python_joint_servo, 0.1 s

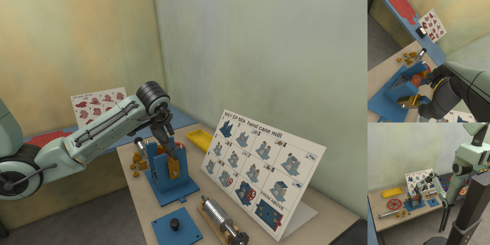R joints 10 0 113 38 -94 -85, 516 54 210, 30 -4 -95, 19 98 2, 59, tips 20 17 149, 31 95 150, 8 95 150, -13 49 79. Torso joints 821. Base. Camera 261 -510 553, 47 79 -38, 83 -54 -10
arm.servo_j([0.168, 0.005, 1.980, 0.661, -1.639, -1.484])
arm.gripper.move(0.059)
arm.move_thumb(0.020, 0.017, 0.149)
arm.move_index(0.031, 0.095, 0.150)
arm.move_middle(0.008, 0.095, 0.150)
arm.move_ring(-0.013, 0.049, 0.079)
torso.move(0.821)
base.move(0.000, 0.000, 0.000)

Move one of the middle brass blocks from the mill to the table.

arm.servo_j([0.176, 0.013, 1.915, 0.666, -1.638, -1.587])
arm.move_thumb(0.020, 0.016, 0.149)
arm.move_ring(-0.013, 0.049, 0.080)
